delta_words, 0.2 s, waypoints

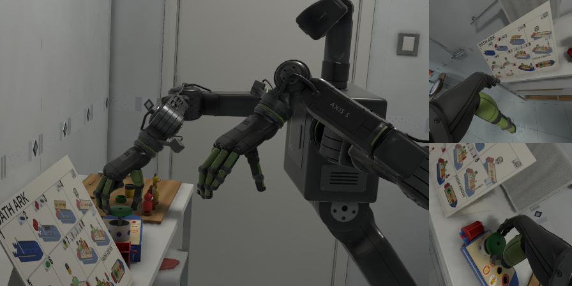R -186 494 1571, -5 100 7, -87 -1 -49, 51, tips 14 12 124, 24 78 126, 6 79 125, -10 42 56, -22 42 51. L 54 346 1254, 1 100 0, 91 0 42, 96, tips 15 12 123, 21 -106 124, 4 -106 125, -13 -107 122, -28 -104 102. Base. Camera 613, 1 21 98, 100 -6 0

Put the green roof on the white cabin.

R left 1 down 16 close 15t501518498i499490499m500491498r500499501l500500500 L right 0 B500500500
